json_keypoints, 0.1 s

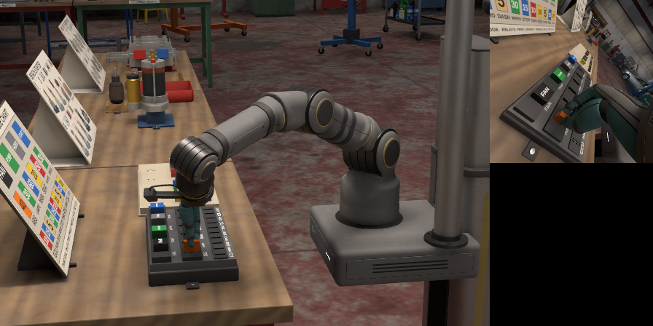R 470 247 57, 0 -2 -100, -9 -100 2, 3, tips 12 31 104, 21 45 106, 3 47 104. Base. Camera 534 1672 628, -11 -95 -29, -99 12 -1
{"arm": {"points": [469.9, 249.5, 176.7, 471.3, 258.9, 56.5, 469.4, 236.1, 56.9], "thumb": [12.4, 30.7, 104.4], "index": [21.1, 45.1, 105.7], "middle": [3.0, 47.2, 104.3]}, "base": [0.0, 0.0, 0.000]}

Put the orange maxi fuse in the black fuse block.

{"arm": {"points": [469.8, 250.4, 162.3, 470.8, 258.3, 42.1, 469.1, 238.4, 42.5], "thumb": [18.6, 61.7, 88.4], "index": [15.8, 26.7, 97.0], "middle": [3.9, 33.7, 96.9]}, "base": [0.1, 0.2, -0.001]}
